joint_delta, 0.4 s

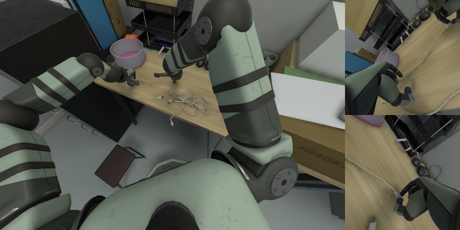R joints 132 -5 12 99 29 -3 33, 578 -200 774, -1 0 -100, 84 -54 -1, 2, tips 14 27 90, 16 47 92, 6 38 53, -8 34 48. L joints 99 22 85 85 56 18 -54, 608 26 820, 9 -4 -99, -91 40 -10, 19, tips 14 -18 91, 14 -61 92, 5 -37 63, -8 -34 55. Torso joints 568. Camera 116 -21 1283, 45 -16 -88, -33 -94 0

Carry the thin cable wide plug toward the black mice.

R458574427362367466287498t501503499i500497498m500499502r500501500 L498397521540623574705499t499500499i500500500m500500499r500500501
